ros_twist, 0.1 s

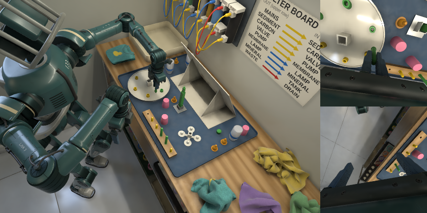R 408 -82 1094, 0 0 -100, 0 100 0, 110. L 441 306 955, 0 0 -100, 70 -71 0, 11. Base. Camera 640 -503 1877, -12 59 -80, 96 27 6

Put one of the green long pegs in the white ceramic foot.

right_twist: {linear: {x: 0.000, y: 0.000, z: 0.000}, angular: {x: 0.00, y: 0.00, z: 0.00}}
right_gripper: {position: 0.110}
left_twist: {linear: {x: 0.008, y: 0.221, z: 0.005}, angular: {x: 0.02, y: 0.01, z: 0.56}}
left_gripper: {position: 0.000}
cmd_vel: {linear: {x: 0.000, y: 0.000}, angular: {z: 0.00}}
